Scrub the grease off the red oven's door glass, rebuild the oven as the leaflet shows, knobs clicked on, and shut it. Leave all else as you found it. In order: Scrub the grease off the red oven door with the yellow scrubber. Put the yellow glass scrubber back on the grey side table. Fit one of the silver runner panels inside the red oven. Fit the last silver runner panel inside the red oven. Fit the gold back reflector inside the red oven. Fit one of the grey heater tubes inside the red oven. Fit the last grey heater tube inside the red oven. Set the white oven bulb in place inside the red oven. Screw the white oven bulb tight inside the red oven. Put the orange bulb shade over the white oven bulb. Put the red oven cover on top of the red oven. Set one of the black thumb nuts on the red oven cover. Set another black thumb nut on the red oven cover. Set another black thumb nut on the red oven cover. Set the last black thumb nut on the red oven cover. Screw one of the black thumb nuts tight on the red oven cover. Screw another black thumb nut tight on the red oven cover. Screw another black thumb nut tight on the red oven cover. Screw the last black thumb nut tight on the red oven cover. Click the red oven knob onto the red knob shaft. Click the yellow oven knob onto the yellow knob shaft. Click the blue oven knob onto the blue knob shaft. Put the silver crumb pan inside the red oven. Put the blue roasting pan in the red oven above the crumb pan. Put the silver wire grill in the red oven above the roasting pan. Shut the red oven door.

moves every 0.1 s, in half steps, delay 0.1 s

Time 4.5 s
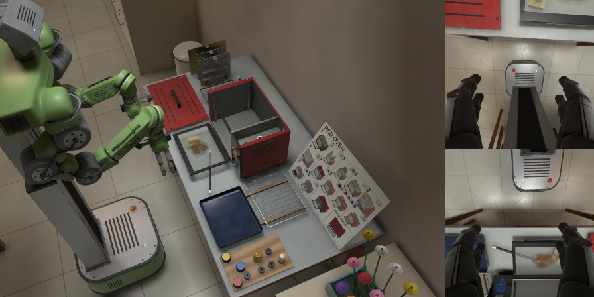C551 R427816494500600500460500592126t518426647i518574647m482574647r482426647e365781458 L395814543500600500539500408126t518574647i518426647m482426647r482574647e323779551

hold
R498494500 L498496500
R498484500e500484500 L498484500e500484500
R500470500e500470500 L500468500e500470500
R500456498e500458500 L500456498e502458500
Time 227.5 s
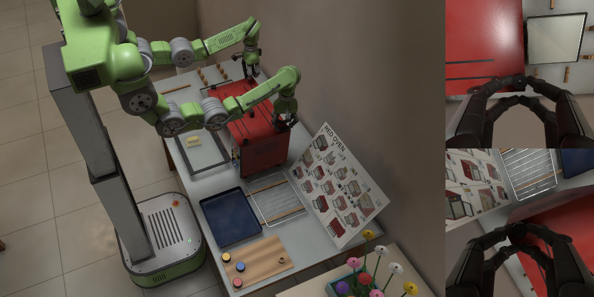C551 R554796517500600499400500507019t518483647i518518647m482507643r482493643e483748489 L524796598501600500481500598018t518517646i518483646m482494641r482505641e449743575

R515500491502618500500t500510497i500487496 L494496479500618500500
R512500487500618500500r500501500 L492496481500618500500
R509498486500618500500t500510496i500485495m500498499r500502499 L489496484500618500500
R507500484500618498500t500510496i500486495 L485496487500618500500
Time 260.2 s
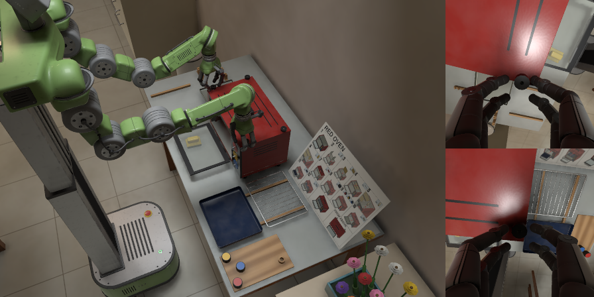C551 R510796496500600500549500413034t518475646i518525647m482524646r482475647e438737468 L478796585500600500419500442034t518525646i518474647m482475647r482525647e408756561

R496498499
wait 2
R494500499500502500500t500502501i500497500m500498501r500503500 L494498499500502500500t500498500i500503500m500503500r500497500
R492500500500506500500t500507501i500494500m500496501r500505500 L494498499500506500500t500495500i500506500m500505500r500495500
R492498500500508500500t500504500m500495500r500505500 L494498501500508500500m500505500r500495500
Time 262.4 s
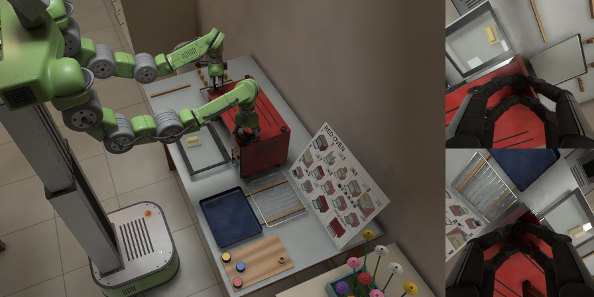C551 R515796502500600500408500540019t518482647i518517646m482506643r482494642e443744473 L485797581499600500520500598018t519517646i518483646m482495642r482506642e412749559

R507498484500620500500t500512496i500488496m500498499r500502499 L489496486500614500500i500521492m500507497r500492497
R502498481500620500500t500511496i500490497m500499499r500501500 L485496487500614500500t500488495i500520492m500506497r500493497
R499498482500620500500i500491497m500501500r500499500 L482496489500614500500t500489496i500519493m500505498r500494498
R494498481500618502500t501509497 L480496494500612498500t500491496i501518493m500504498r500495498
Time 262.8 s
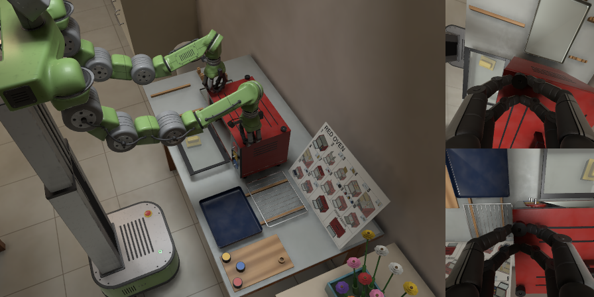C551 R518796499500600500472500596019t517482647i518517647m482507643r482493643e446746472 L483796578500600500586500552018t519517646i518482647m482494642r482506643e410749558

R490498482500618502500t501508497i500492497m500501500r500499500 L479496496500614498500t500491497i501517494m500503499r500496499
R487498484500618500500m500501500 L480496500500614500500t499492497i501516494r500497499
R485498485500620500500r500499501 L480496504500614500500i501516494m500503499
R482498489500618500500i500489496 L481496508500612500500i501515495m500502499r500498499
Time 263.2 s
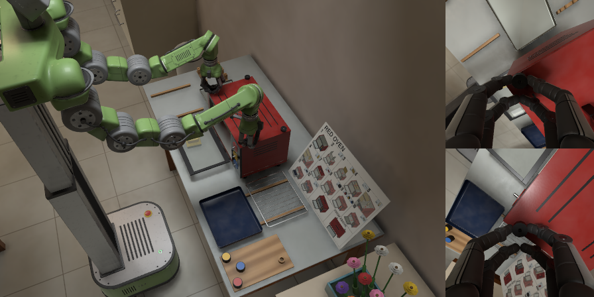C551 R517796495501600500555500583020t518483647i518519647m482508643r482492643e445749470 L479796577500600500596500471019t519517646i518482647m482494643r482507643e406749557

R480498492500620502500t501508497i500488496m500499500r500501500 L484496511500614500500t500492497i501514495
R478498494500618502500r500502499 L486496513500612500500i501513495m500501499r500499499
R477498498500618500500 L489498514500614498500t500493497i501513495
R476498503500620500500 L493496516500614498500i501513495
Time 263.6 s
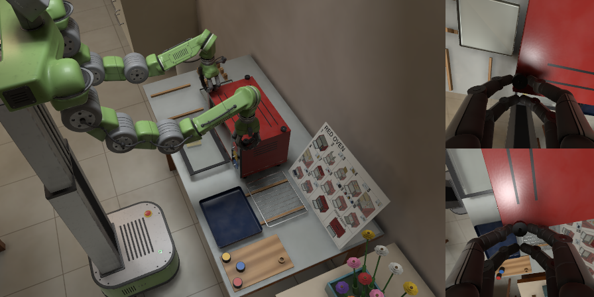C551 R514796493500600500599500511019t518483647i518519647m482508643r482492643e443753469 L476796579500600500543500410019t518517646i518482647m482493643r482507643e403747557

R479498506500612500500 L495496515500606500500
R487498505500570500500i500489496r500499500 L498496511500568500500t500490496i501516493m500504498r500495498
R492498502502526500500 Lt500488496i501518493m500506498r500494498
Rt500507497m500501500 Lt500487495i501518493m500507497r500493497
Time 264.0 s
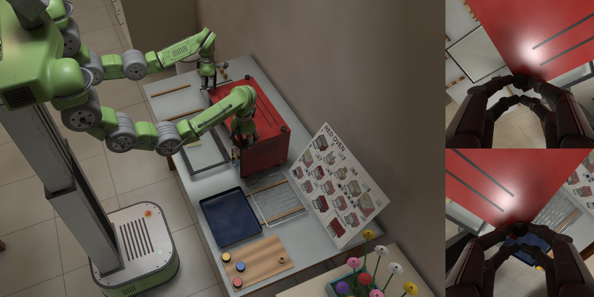C551 R511796494500600500586500449019t518484646i518519647m482507643r482492643e441756469 L476796582500600500483500401019t518518646i518483646m482493643r482506643e403744558

hold
Rt500505498i500491497m500503501r500498501 Lt500488495m500506497
R496496501t500504499i500493498m500504502r500496502 Lt500489496i500516494m500505498r500495498
Ri500491498m500502501r500497501
Rt500505498i500491497r500499500 L496494501i500515494m500504498r500496498
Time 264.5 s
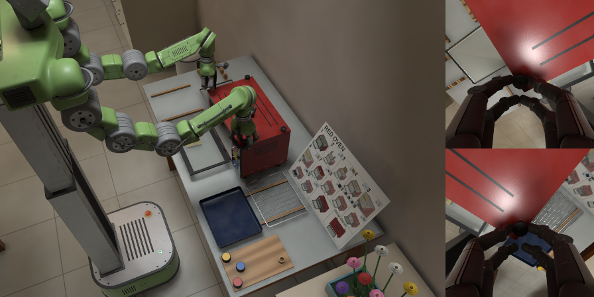C551 R511796494500600500586500449020t518483646i518519647m482511645r482489644e441757469 L476796582500600500484500401019t518518647i518483646m482494643r482506643e403744558

Rt500506498i500489497m500498499r500502499 Lt500490496
Ri500488496r500503499 Li500515495m500503499r500497499
Rt500504498i500491497m500501500r500499500 Li500514495
Ri500492498r500498501
R496498501500498500500t500502499i500496499m500501500r500499500 Lt500495498i500507497m500502499r500498499
R498498500500494500500t500501500i500499500m500499500r500501500 L498496498500496498500t500499500i500500499m500501500r500499500
R502496498500468500500t500499500i500501500m500500499r500500499 L497496494500468500500t500501500i500499500m500499500r500501500
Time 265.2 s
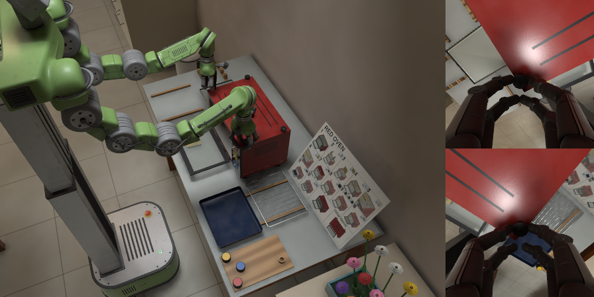C551 R511796494500600500587500450021t518483646i518520647m482511644r482489644e441757469 L476796582500600500484500401020t518519647i518483647m482493643r482507643e403744558

R507496497500426500500t500498500i500502500m500501500r500499500 L498496488500426500500t500501500i500499500m500498500r500502500
R512498498500396500500t500498500i500502500m500503500r500497500 L499498486500396500500t500502500i500498500m500498500r500502500
R514500499500386500500t500497500i500502499m500503500r500497500 L503500485500386500500t500502500i500497500m500497500r500503500
R515498501500386500500t500495500i500504499m500509501r500491501 L505500485500386500500t500505500i500495500m500489502r500511502
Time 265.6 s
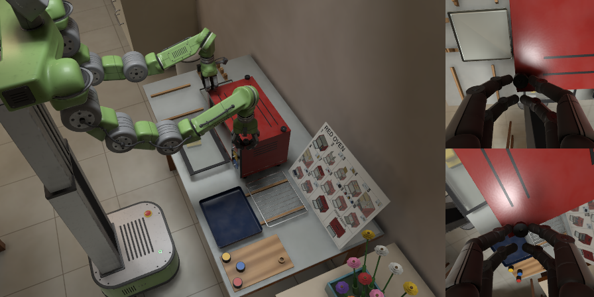C551 R513796494500600500600500504026t518481647i518522647m482512644r482488644e442755469 L476796580500600500540500408025t518521647i518480647m482491643r482509643e403746558

R513498506500386500500i500502499m500510502r500491502 L508500486500386500500t500503499m500488502r500512502
R510496508500386498500m500509502r500492502 L512498489500386500500m500489502r500511502
R508496511500386498500r500495502 L513498493500384500500t500499500m500493502r500507502
R505498513500386500500m500503501r500497501 L514498497500384500500
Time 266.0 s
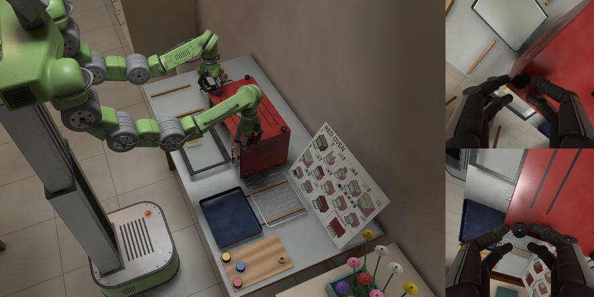C551 R516796495500600500563500577032t518476647i518525646m482522646r482479646e445751470 L479796578500600500595500469033t518525646i518476647m482479645r482521645e405748557

R501498516500386500500 L512500500500386500500r500502501
R497498517500386500500 L513498504500386500500m500499500
R495498515500386500500r500499500 L512498508500386500500m500499500r500501500
R493498516500386500500 L510498510500386500500
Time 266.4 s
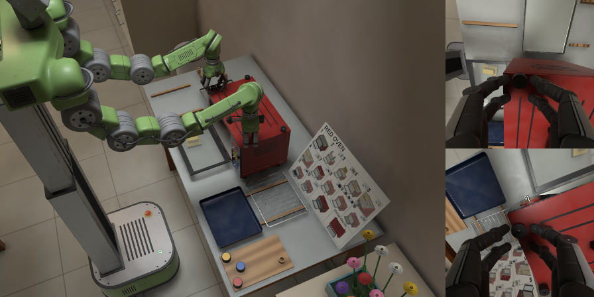C551 R517796498500600500485500599032t518476647i518524646m482523646r482477646e446748471 L482796578500600500587500550032t518524647i518476647m482477646r482523647e409749557

R489498514500386500500 L507498513500386500500
R484498511500384500500 L505496513500384500500
R483498509500384500500 L501496516502384500500
R483498505500386500500 L497498515502386500500
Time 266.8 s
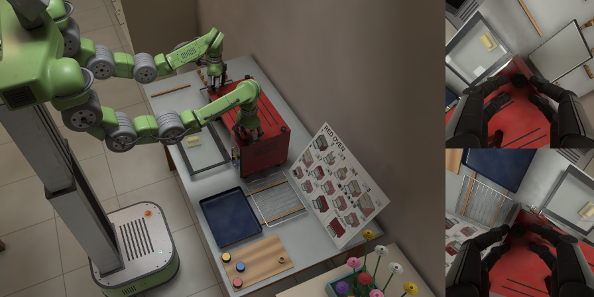C551 R515796501500600500416500554032t518476647i518524646m482523646r482476647e445746473 L485796581500600500520500598032t518524647i518476647m482476646r482524647e412749559

R480498502500388500500 L495498515500388500500
R479498498500386500500 L491498514500386500500
R481498496500386500500 L489498514500384500500
R482498491500386500500 L484500511500386500500
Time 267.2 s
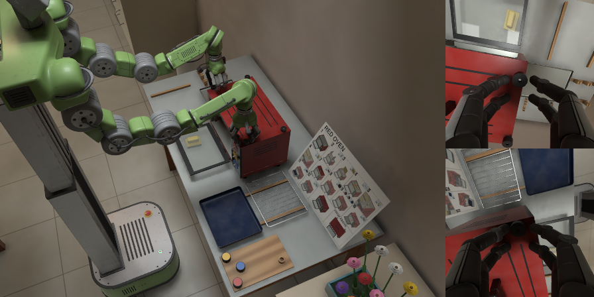C551 R512796502500600500404500473032t518476647i518524646m482523646r482476647e441745472 L484796584500600500440500580032t518524647i518476647m482476646r482524647e412750561

R484498489500384500500 L483498507500386500500
R487498486500386500500 L480498504500386500500
R489498484500388500500 L480498502500386500500
R493498483500386500500 L479498498500386500500
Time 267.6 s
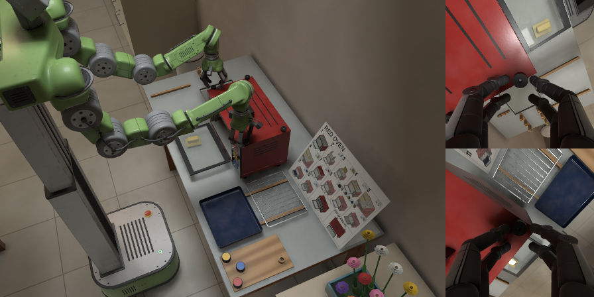C551 R509796500500600500456500410032t518476647i518524646m482523646r482476647e438744471 L481796586500600500400500509032t518524647i518476647m482476646r482524647e410752562

R497498482500386500500 L481498496500386500500
R500498482500386500500 L482498491500386500500
R503498483500386500500 L486498489500388500500
R504498487500410500500e506460497 L489498488500412502500e500506498
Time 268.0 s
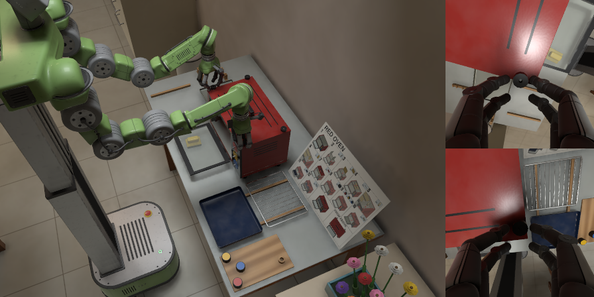C551 R509796496500600500538500407032t518476647i518524646m482524646r482476647e437741469 L477796585501600500427500431032t518524647i518476647m482476646r482524647e407756561

R501498494500456500500 L493498493500456502500e504508499
Le504504501
hold
hold
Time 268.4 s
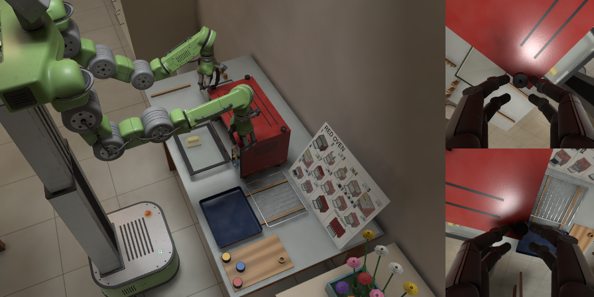C551 R510796495500600500564500423032t518476647i518524646m482523646r482476647e437737468 L476796584500600500451500413032t518524647i518476647m482476646r482524647e407758560

R498500498500504500500t500505500i500496500m500495500r500505500 L498498500500504500500t500494500i500506500m500505500r500495500
R496500499500506500500 L498498500500506500500
R496498501500506500500t500505500i500496500m500495500r500505500 L498498500500506500500t500494500i500506500r500495500
R496498503500514500500t500505500i500496500m500495500r500505500 L498498500500514500500t500500499i500505499m500505500r500495500
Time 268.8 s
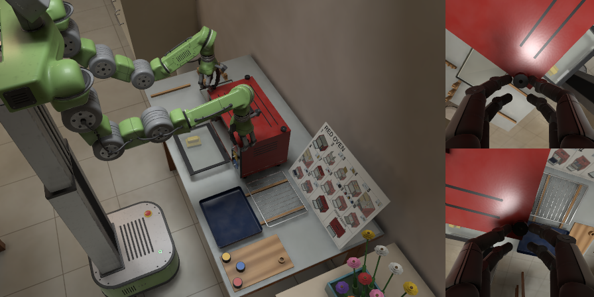C551 R510796495500600500561500421025t518480647i518522646m482520647r482480647e437737468 L477796584500600500448500414024t518520647i518480647m482480646r482520647e407758560

R495498507500552500500t500502499i500497499m500497499r500503499 L501498506500552498500t500495498i500506498m500505499r500495499
R492498512500590500500t500507497i500488496m500490496r500510496 L506498511500590498500t500488496i500515494m500513495r500487495
R493498516500610500500t501513494i500481492m500483492r500517492 L510498510500610500500t500482493i500522490m500519491r500481491
R497498517500614500500t501515494i500479492m500482492r500518492 L513496506500614500500t500483493i500522490m500517492r500483492
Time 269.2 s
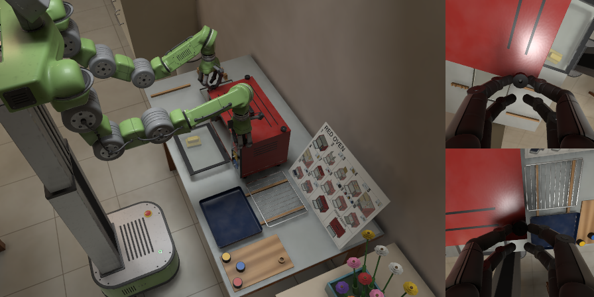C551 R509796497500600500520500402021t518482646i518519646m482512644r482488644e437738469 L478796585500600500416500446019t518518647i518483646m482490644r482510644e408757561

R501498516500614500500t500516494i500479492m500487495r500513495 L515496503500614500500t500482493i500523490r500489495
R503498514500614500500t500516494 L515496501500614498500
R506498511500614500500 L513496495500614498500m500509496
R508498511500614500500m500490495 L513496493502614498500r500491496
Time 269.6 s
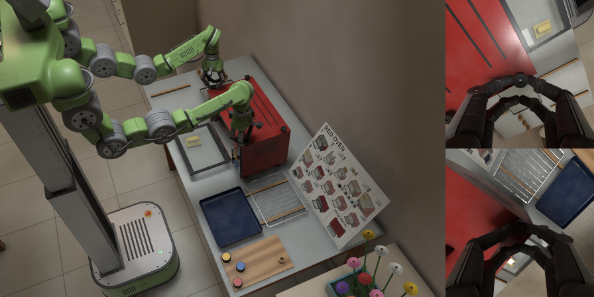C551 R510796501500600500440500420019t518483646i518517646m482505642r482494642e438742471 L481796586500600499404500527018t519518646i518483646m482494641r482506642e410753562

R509498506500614500500 L510496490502614500500t499484494i500522491m500508497
R511498504500616500500t500515494i500482493m500492496r500508496 L508496486500614500500t499485494i500521492m500507497r500493497
R512498500500616500500i500484494 L505496485500614500500i500520492m500506497r500494497
R512498498500614500500t501515494i500485494m500493497r500507497 L501496485500614498500t500487495i500518493m500505498r500495498
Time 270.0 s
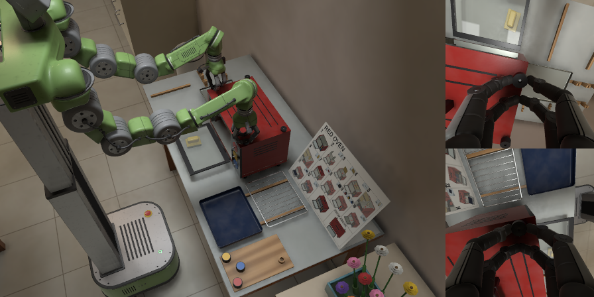C551 R513796502500600500400500491019t518482647i518517646m482506642r482494642e441744472 L484796583500600500456500590019t518517647i518483646m482494642r482506642e412751561

R511498494500614500500t501514494m500494497r500506497 L499496484500614498500t500488496m500504499r500497499
R508498490500616500500 L495496483500614500500t500489496i500517494m500503499
R506498487500616500500t500514495i500486495 L491498483500614500500t500490496i500516494m500502499r500498499
R503498485500614502500 L487498486500614500500t499492497i501514495m500501500r500499500
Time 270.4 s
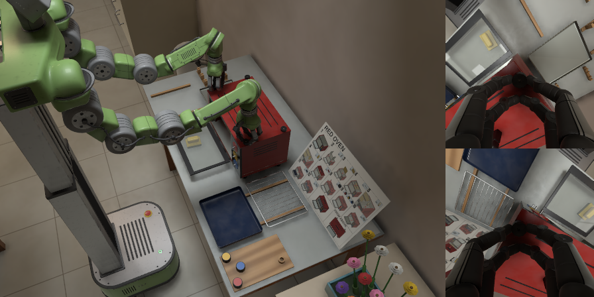C551 R517796501501600500427500568019t518482647i518517646m482506642r482494642e444746473 L484796580500600500537500593019t519517647i518482647m482494642r482506643e411750559

R501498484500614502500t501515494 L483496487500614500500t499493498i501513496m500499501r500501501
R497498482500616502500 L482498489500614500500i501512496m500498501r500502501
R493498483500616500500t501513495m500495498r500505498 L480498494500614500500t500494498i501512496
R489498484500614500500i500486495m500496498r500504498 L479498498500614500500t500495498i501510497m500497501r500503501
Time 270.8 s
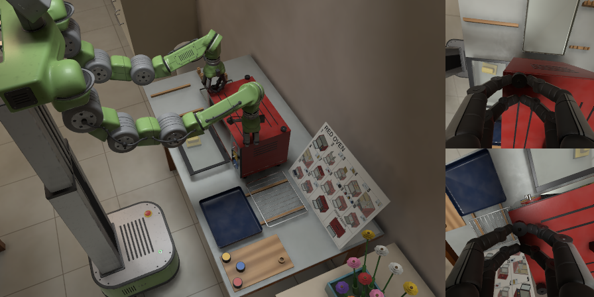C551 R518796497500600500502500600019t518483646i518518646m482506642r482494642e446748471 L482796577500600500594500534019t518517647i518481647m482492643r482508644e409750557

R485498485500614502500t500512495i500487495 L478498500500614498500t500496498i501509497m500496501r500504501
R483498487500614502500m500497499r500503499 L478498504500614498500i501508497
R480498492500614500500t501510496 L481498508500616500500i501510497m500499500r500501500
R478498494500614500500 L484498511500614500500t500492497i501514495m500504498r500496498
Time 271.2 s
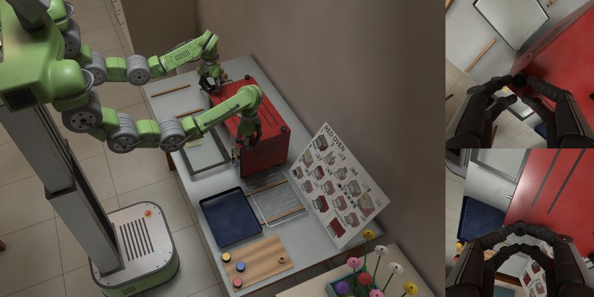C551 R516796494500600500576500565019t518484646i518519646m482506643r482493643e445751470 L478796577500600500588500453020t518518647i518481647m482488644r482511644e405749557

R479498498500614502500 L487498515500614500500t500488496i501520493m500510496r500490496
R478498500500614502500 L489498516500614500500t500487495i501521492m500510496r500490496
R478498504500614500500 L493498518500614500500t500486495i501520492
R481498506500606500500 L495498517500606500500t500487496i501518493m500504499r500496499
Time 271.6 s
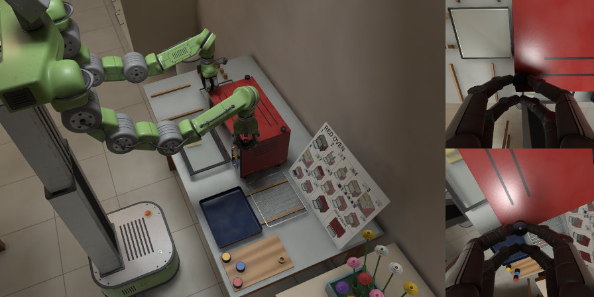C551 R513796493500600500599500487019t518484646i518519646m482506643r482493643e443755469 L476796580500600500524500403019t518518647i518483647m482494642r482506642e403746557

R487498507502568500500 L496496511500568500500t500489496i501516494m500502499r500498499
R493498503 L497498505500526500500t500490496i501514495m500501500r500499500
L498498500t500492497i501509496m500497501r500503501
Lt500495498i501506498m500494502r500506502
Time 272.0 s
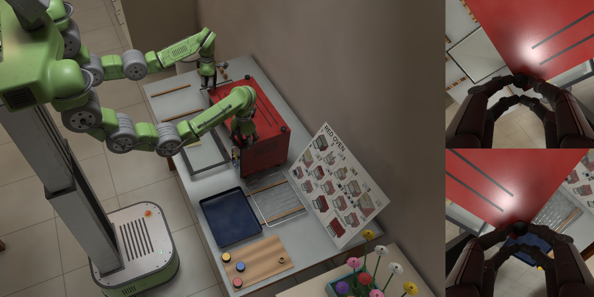C551 R511796494500600500586500449019t518484646i518519646m482506643r482493643e441757469 L476796582499600500483500402019t519518647i518483647m482493643r482507643e403744558

Li501506498
Li501507498
Li501508498
L496500501t500493498i501509497m500501500r500499500
R496498501500500500500 Li501510497m500502500r500498500
Li501510497
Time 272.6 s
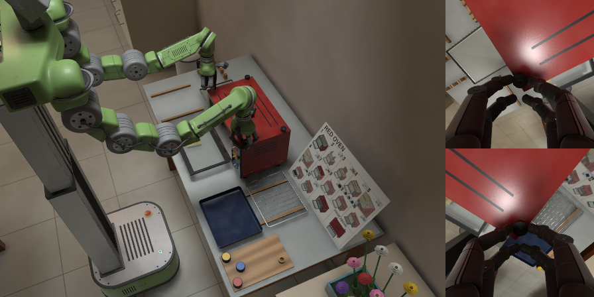C551 R511796494500600500586500449019t518484646i518519646m482506643r482493643e441757469 L476796582500600500483500401020t519518647i518482647m482489645r482511645e403744558

Li501509497
Rt500507498i500491497m500501501r500499501 Li501508497
R498498500500498500500t500503499i500495499m500501500r500499500 L498500500500498500500t500496499i501504499
R498498500500494500500t500500499i500499500m500499500r500501500 L498500500500494500500t500499500i500501500
R502498500500468500500t500499500i500501500m500500499r500500499 L497498496500468500500t500501500i500499500m500499500r500501500
R508498498500426500500t500499500i500501500m500501500r500499500 L498500490500426500500t500502500i500498500m500497500r500503500
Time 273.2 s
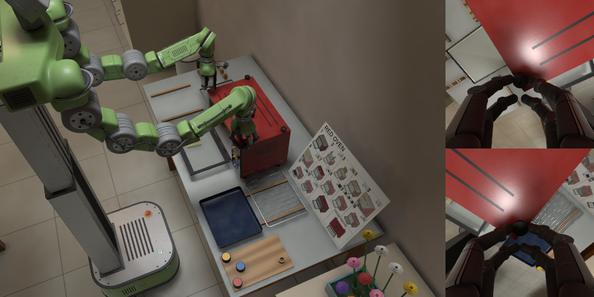C551 R511796494500600500587500450021t518483646i518520647m482507643r482492643e441757469 L476796582500600500485500401021t519519647i518482647m482490644r482510645e403744558

R512498498500396500500t500498500i500501500m500502500r500498500 L501500485500396500500t500502499i500498499m500496500r500504500
R514498499500386500500t500497500i500501499m500503500r500497500 L505498485500388500500t500502499i500497499m500496500r500504500
R515498501500386500500t500495500i500504500m500511502r500489502 L505498485500386500500t500504499i500495500m500492501r500509501
R513496506500386500500i500504500m500513503r500488503 L508498486500384500500t500503500m500491502r500509502
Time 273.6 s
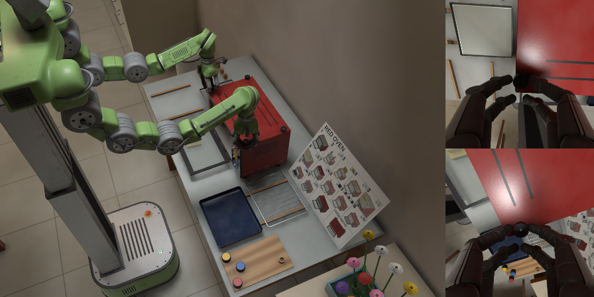C551 R514796494500600500599500515026t518480646i518522647m482509643r482491643e443755469 L477796580500600500549500413026t519522647i518480646m482486644r482514645e404747557

R510496508500386498500i500502500m500511503r500489503 L510498490502386500500t500501500
R509496513500386498500i500499500m500507502 L513498493502386500500i500499500m500495501r500504501
R505498513500386500500r500496501 L514498497500386500500
R503498516500386500500i500499500m500502500 L514498499500386500500r500502500
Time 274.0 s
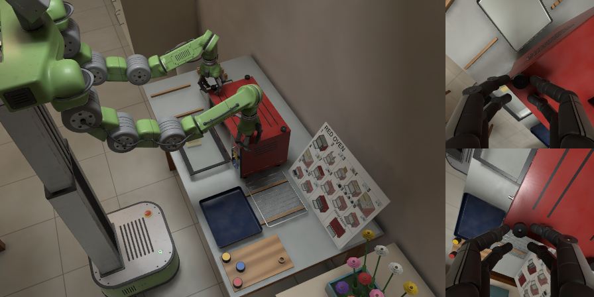C551 R517796495500600500555500583032t518476646i518525647m482521646r482478646e445751470 L479796578500600500598500478032t519524647i518476647m482478646r482522646e406749557

R499498516500386500500 L513498504500384500500
R495496517500386500500m500501500e500472508 L512498508500384500500e513502504
R491498514500386500500e497476507 L510498510500386498500
R486498513500386500500e497484505 L507498513502386500500
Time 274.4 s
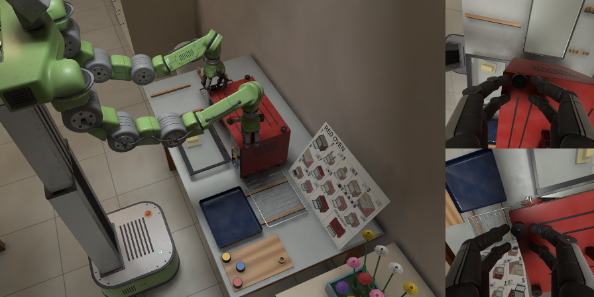C551 R518796499500600500474500597032t518476646i518524647m482523646r482477647e446747472 L483796578499600500581501559032t519524647i518476647m482476646r482524646e410750558

R484498511500386500500e493490505 L503498516500386500500
R483496509502384500500e491488504 L503494516500386500500
R483500505500384500500 L497498515500386500500
R482498501500386500500 L495498515500386500500
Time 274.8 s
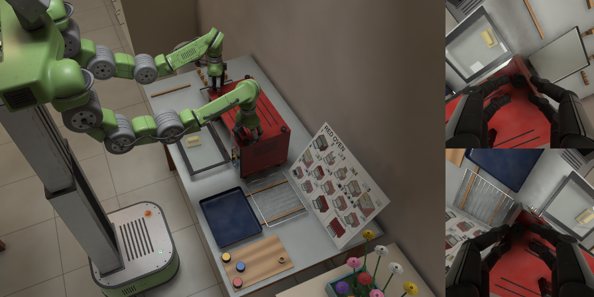C551 R515796502500600500411500545032t518476646i518524647m482524647r482477647e444744473 L485796581500600500510500599032t519524647i518476647m482476646r482524646e412750560

R480498500500386500500 L491498514500386500500
R481498496500386500500 L488498513500386500500
R482498491500386500500 L484498511502386500500
R484498489500388500500 L483498509500386500500
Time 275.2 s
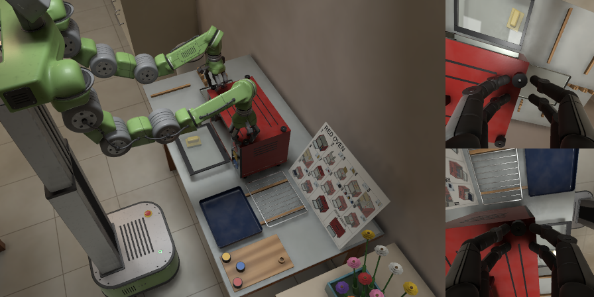C551 R512796502500600500407500463032t518476646i518524647m482524647r482476647e440743472 L483796585500600500432500574032t519524647i518476647m482476646r482524646e412752561

R485498487500386500500 L480500504500384500500
R491498483500384500500 L480498502500384500500
R493500483500384500500 L479498498500386500500
R497500482500386500500 L481498496500386500500
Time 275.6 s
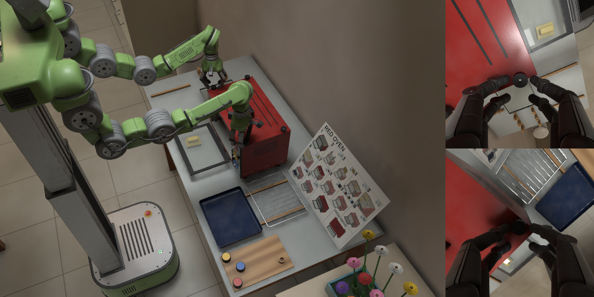C551 R509796499500600500466500406032t518476646i518524647m482524647r482476647e437741470 L480796586500600500400500498032t519524647i518476647m482476646r482524646e409754561

R500498482500388500500 L484498491500386500500
R503498483500386500500 L485498487500386500500
R502498487500410500500 L487498488500412500500
R501498494500456500500 L493498493500456500500
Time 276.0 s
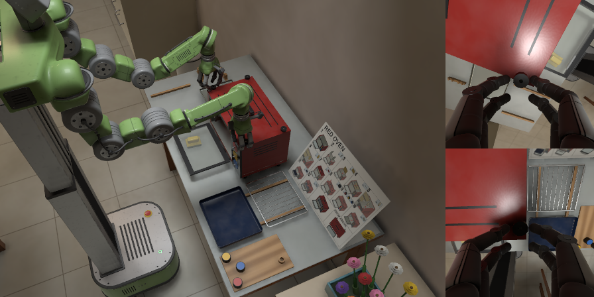C551 R509796496500600500547500412032t518476646i518524647m482524647r482476647e437738468 L477796585500600500435500424032t519524647i518476647m482476646r482524646e407757560

hold
hold
R498498498500500500500
hold
